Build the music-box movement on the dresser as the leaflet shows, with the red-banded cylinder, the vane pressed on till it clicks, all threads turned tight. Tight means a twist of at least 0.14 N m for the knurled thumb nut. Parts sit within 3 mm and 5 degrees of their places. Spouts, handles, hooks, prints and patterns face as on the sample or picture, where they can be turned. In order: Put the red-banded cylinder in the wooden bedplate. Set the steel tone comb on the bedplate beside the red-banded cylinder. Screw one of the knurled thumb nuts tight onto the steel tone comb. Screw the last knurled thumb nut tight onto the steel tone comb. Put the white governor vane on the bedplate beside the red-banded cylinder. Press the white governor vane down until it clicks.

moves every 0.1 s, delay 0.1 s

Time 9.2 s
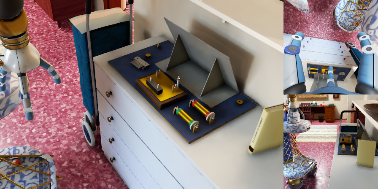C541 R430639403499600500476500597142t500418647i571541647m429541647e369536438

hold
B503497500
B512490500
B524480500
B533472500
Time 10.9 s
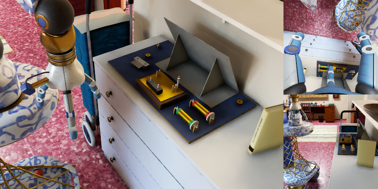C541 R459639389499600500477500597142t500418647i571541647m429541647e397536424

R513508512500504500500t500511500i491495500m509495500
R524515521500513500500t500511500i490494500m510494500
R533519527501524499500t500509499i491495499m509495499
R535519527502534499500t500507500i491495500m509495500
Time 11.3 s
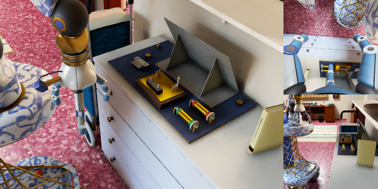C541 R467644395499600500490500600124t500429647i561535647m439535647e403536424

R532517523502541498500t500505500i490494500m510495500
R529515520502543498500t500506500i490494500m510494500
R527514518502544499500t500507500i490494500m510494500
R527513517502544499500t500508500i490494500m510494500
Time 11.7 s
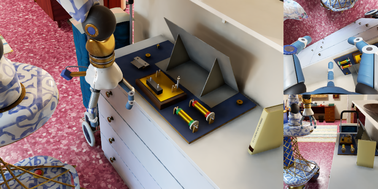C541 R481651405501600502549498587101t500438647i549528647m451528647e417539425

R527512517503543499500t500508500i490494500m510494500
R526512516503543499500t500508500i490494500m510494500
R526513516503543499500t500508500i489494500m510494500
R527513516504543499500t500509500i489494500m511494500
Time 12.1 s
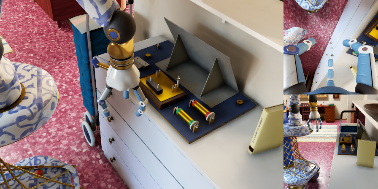C541 R493657412503600503592496538076t500448647i537521647m463521647e428542428

R527512515504543499500t500511500i495497500m506497500
R527512515504543500500t500512500i495497500m505497500
R527512516504543500500t500512500m503498500
R527512516504543500500t500503499i495497498m505497498e522517520
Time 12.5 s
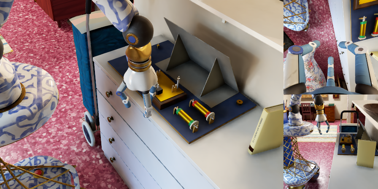C541 R505662419506600505596496474054t500461647i529517647m471517647e439548433

R527512515504543501500t500512496i482490493m518490493
R528512515505543501500t500504500i499500500m501500500
R528513515505543500500t500508499i494496498m506496498
R527512515505543500500t500498502i508505503m492505503
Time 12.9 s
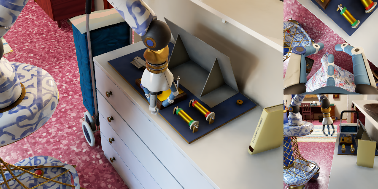C541 R519668426508599507554501416035t500471645i521512645m479512645e451558444

R527512516505543501500t500498501
R527512515506543501500
R527513515506542501500
R526513516506542502500
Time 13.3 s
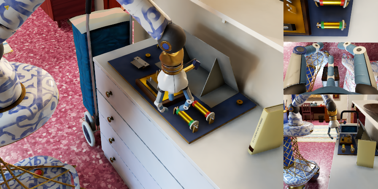C541 R530673432511599508500508400044t500469646i526515646m474515646e457566449

R527513517506543502500i501500500m499500500
R530515519507543502500
R533517522507541501500
R533518524505533501500
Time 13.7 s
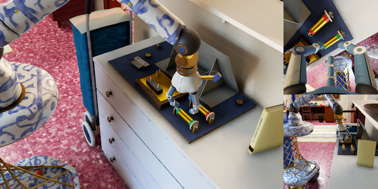C541 R545681441513599509434516426046t500469646i527515646m473515646e466583456

R530518525504523501500
R522516519503513500500
R513512512
R505505506500501499500
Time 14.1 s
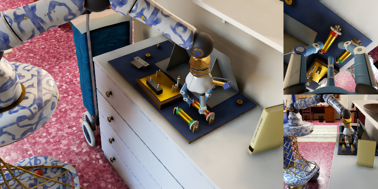C541 R554688449514599510419517444046t500469646i527515646m473515646e471596457

hold
hold
hold
hold
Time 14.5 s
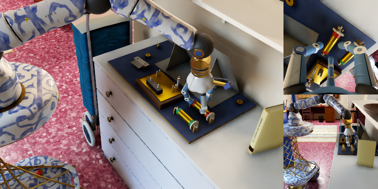C541 R555688450514599510419517444046t500469646i527515646m473515646e471596458

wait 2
R501501499
R502504498
R503507497501501500500
R503509496
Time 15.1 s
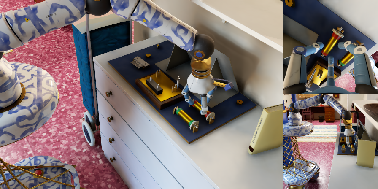C541 R556690449514598510419518444046t500469646i527515646m473515646e472598457

R502510497500501500500
R501509500
R500508501
R500506500
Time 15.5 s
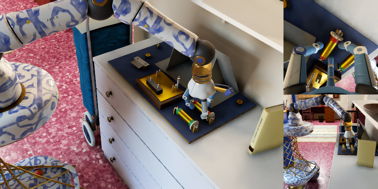C541 R556694448514598510418517445046t500469646i527515646m473515646e473600456

hold
hold
Rt500502500i498499500m502499500
Rt500508500i493496500m507496500
Rt500501500i499499500m501499500
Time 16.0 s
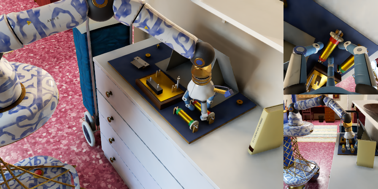C541 R556694448514598510418517445041t500472646i525514646m475514646e473601456

Rt500504499i494497498m506497498
Rt500504500i497498500m503498500
hold
Rt500498500i498498501m502498501
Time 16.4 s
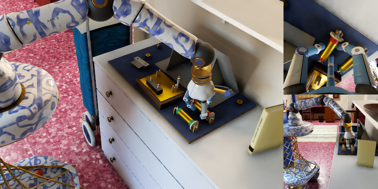C541 R556694448515598510418518445033t500475647i521512647m479512646e473601456

Rt500501500i500499500m500499500
Rt500505498i496497498m504497498
Rt500510497i492495496m508495496
Rt500510496i490494495m510494495
hold
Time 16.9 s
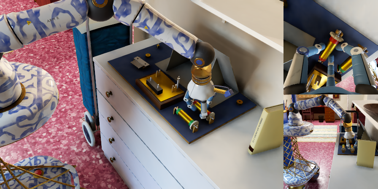C541 R556694448514598510418518445027t500476646i517511645m483511645e473601456

Rt500510496
Rt500510497i496495498m504495498
hold
R500499500
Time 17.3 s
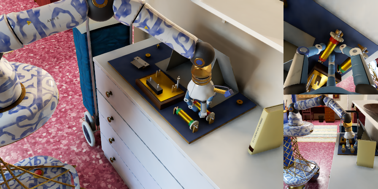C541 R556694448514598510418518445023t500476646i513511644m487511644e473601456

R500494500
R498487501e496493505
R492479506
R483475512
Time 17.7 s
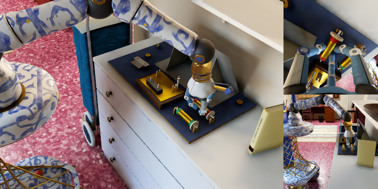C541 R555689449515598510418518445021t500477647i512511644m488511644e471597458

R470472516
R459472517500501500500
R453474519
R452479521499501501500
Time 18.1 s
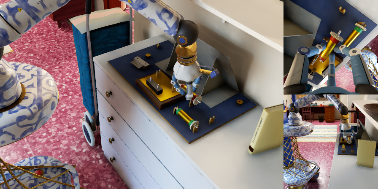C541 R539678457516598510418519446021t500477647i512511644m488511644e458579467

R458490531499501501500
R468500541500501501500
R482509543500501501500e483506524
R493515538
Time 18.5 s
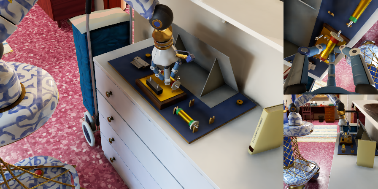C541 R525677473516598510417518447021t500477647i512511644m488511644e446573476

R498516526
R500512514
R500506506t500509497i497494498m503494499
hold
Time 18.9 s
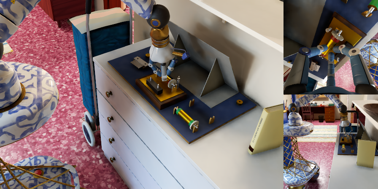C541 R525682481515598509417518447012t500484644i511508643m490507642e446577480

R500500500t500495503i508503505m492504505
Rt500493503
Rm493504503
Ri503502501
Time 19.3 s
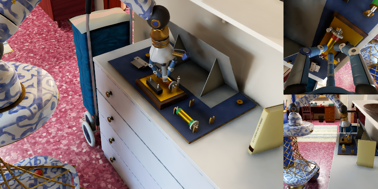C541 R525682481515598509417518447023t500480646i517509647m483510647e446578480

hold
hold
R500495500
R499489501t500497500i502502500m497502500
R494487508499497500500t500492500i507504500m492505500
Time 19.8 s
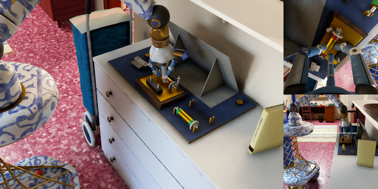C541 R525682481515598510417518447025t500479646i518510647m483510646e446578480

R488487515499492499500t500487500i512507500m488507500
R484486519498482498500t500484500i515508500m485508500
R482486520496472497500t500483500i516509500m484509500
R482488519495468497500t500482500i516509500m484509500
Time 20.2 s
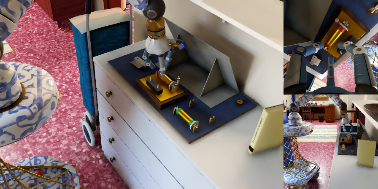C541 R520675488515598510429518432056t500464647i531518647m469518647e439571481

R484490518496467496500t500482500i516509500m484510500
R485492518496467496500t500486500i512507500m487507500
R485494519495467497500
R487498520495467496500t500497500
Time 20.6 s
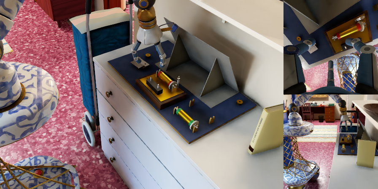C541 R514671495516598511466516407093t500444647i547527647m453527647e435567480

R489501522496467496500m499501500
R491504522496467496500
R494507522496467496500
R496510522495467496500
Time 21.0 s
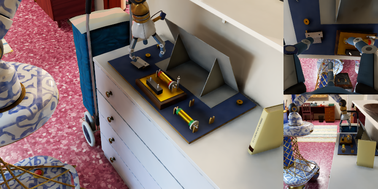C541 R509672506516598512523508403100t500442647i550528647m450529647e434566479

R497512521495467496500
R499513520496467496500
R500515519496467495500e508511505
R500516520496467495500e508513506
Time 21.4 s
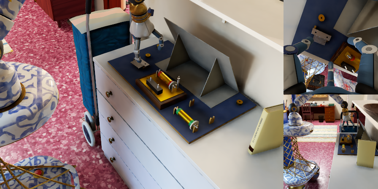C541 R508678515515598512568499427100t500442647i550528647m450529647e437570481

R500516520496469496500e509514505
R501517520497475496500
R500518520498482497500
R499516514499490499500
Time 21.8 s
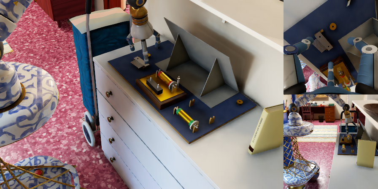C541 R508684523516598513591491458100t500442647i550528647m450529647e440575484

R500511507
R500505503
R500502501501500499500
R500500500
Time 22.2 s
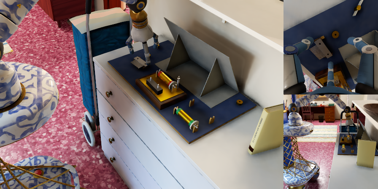C541 R508689527515598513594490467100t500442647i550528647m450529647e442580486

hold
hold
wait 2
R500502500
R501505501500501501500
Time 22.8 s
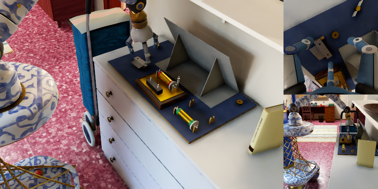C541 R508690527516598514594489467100t500442647i550528647m450529647e442580486

R501508501
R500510501500501500500
R500509500
R500506500
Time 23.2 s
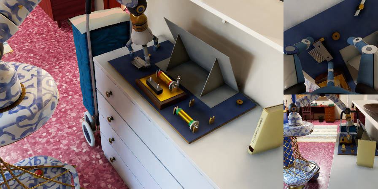C541 R508693528515598513593490466100t500442647i550528647m450529647e443582486

R500503500
R500501500
hold
Rt500504500i499499500m502499500
Rt500509500i494497500m507496500
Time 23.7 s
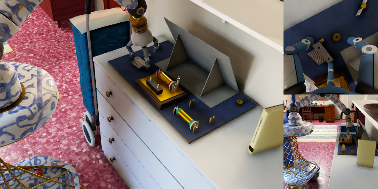C541 R509695528516598513593490466099t500442647i550528647m450529647e443583487

Rt500512500i491495500m510494500
Ri490495500m510494500
Rt500496500i500500499m501499500
Rt500502500i494497499m508493499
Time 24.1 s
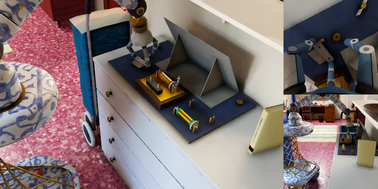C541 R509695528516598513593490466085t500448647i541524647m455528647e443583487

Rt500511498i486492497m517487497
Rt500518497i480488495m522485495
Rt500518497i485491496m519485496
Rt500524496i486492496m522478494
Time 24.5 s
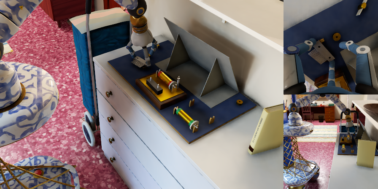C541 R509695528516598513593490466069t500449646i524514643m462529646e443583487

Ri492495498m519476494
Ri495497499m518474494
Rt500521497i499499500m516473494
R500499499t500519497i502501501m514473495
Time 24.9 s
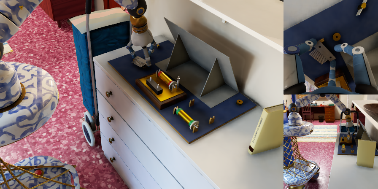C541 R509695528515598513593490466062t500450646i517510641m463530646e443583487

R500494497i504502501m512474495
R499488493499497500500t500518498i504502502
R498485485497488499500t500513498i505503502m515488496
R498480477495478499500t500512499i506504503m513491498
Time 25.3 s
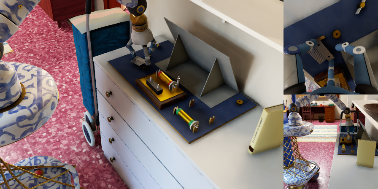C541 R508692525515598513595490470062t500452646i520511642m462524646e443581485

R498480475493469500500t500511499i506504502m510492499
R498483477492463500500t500509499i505503501m504490499
R498485479492460501500t500507499i505503501m501489499
R498485480493459501500t500506499i505503501
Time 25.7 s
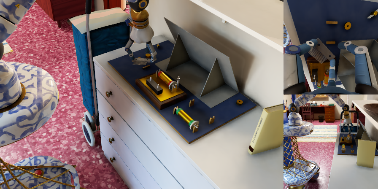C541 R507684515510599509597488519066t500452647i527516645m466527646e444572477

R498486480494458502500t500508499i502501500m504489499
R498487479494458502500t500512499i496498499m510488498
R499488479495459503500t500517497i490494496m516486495
R498489479495459503500t500518497i489494497m517485495
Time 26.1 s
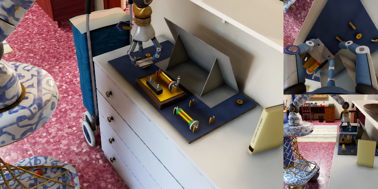C541 R506678506503600505567495574067t500452647i528516645m464525646e448568468

R499489478496459503500t500516497i494497498m514484496
R499491478497459504500t500513498i502501501m507484498e507497485
R501493477498459505500t500509499i508504503m501485499e508499485
R502494477498459506500t500507499i510506503m498487500
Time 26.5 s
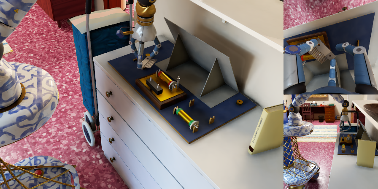C541 R505674495495600498503502600062t500452647i523513643m466526646e452565459

R502495477499459506500t500505499i509505502m498490499
R503498477500458506500t500507499i504502501m503490499
R505501476501458507500t500513498i496498499m511489497
R507504476501460507500t500519497i487493496m520485495
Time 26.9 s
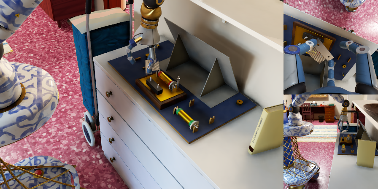C541 R506673484487599493443498582070t500451646i530517645m461524647e457567451

R511507474502464507500t500521496i486492495m522484494
R514509474502470506500t500522496i489494496m520481494
R513511480501481504500t500517497i499499500m511480496
R508509488500492501500t500513498i507504503m503481498
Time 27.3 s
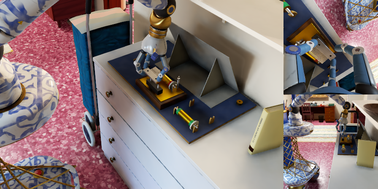C541 R511677474482598489414490550056t500453647i517510641m469527646e463572445

R504505494t500511499i511506504m500484499
Rt500509499i510506503m499487499
R500500500500500500500t500508499i508505502m501490499
R500499501t500510499i503502501m506490499
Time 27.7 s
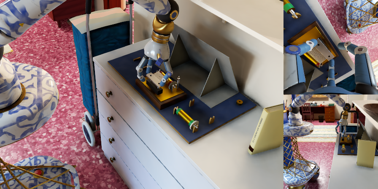C541 R512678472482598489413490549068t500452647i528516645m462524647e464573444

Rt500514498i496498499m512488497
Rt500519496i489493496m519484494
Rt500519496i489493496m519483494
Rt500517497i495497498m515482495
